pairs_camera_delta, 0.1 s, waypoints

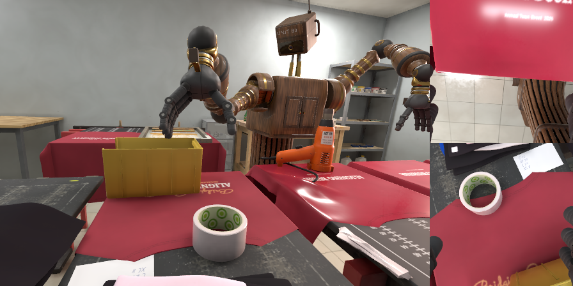R -34 -32 437, -2 94 -35, -100 -1 3, 121, tips 0 -70 145, 23 68 146, 0 68 147, -23 68 147. L 880 -69 927, -5 98 20, -97 0 -23, 126, tips 0 76 145, 23 -74 147, 0 -74 147, -23 -74 147. Camera 247, 5 -98 -20

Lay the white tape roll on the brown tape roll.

R: position x=+38 y=+44 z=-44 rotation rx=-7.0 ry=+4.9 rz=-0.6 grip=-1 thumb thumb_x=+0 thumb_y=+0 thumb_z=+0 index index_x=+0 index_y=+0 index_z=+0 middle middle_x=+0 middle_y=+0 middle_z=+0 ring ring_x=+0 ring_y=+0 ring_z=+0 | L: position x=+0 y=+0 z=+0
